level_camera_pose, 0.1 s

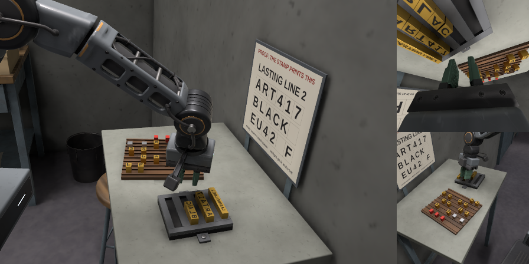R 13 439 642, 0 95 30, -99 -4 14, 23. Camera 1369, 4 45 89, 100 -8 0
R503610411500595530401496514023

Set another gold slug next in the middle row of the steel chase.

R503610415505596527405497531023
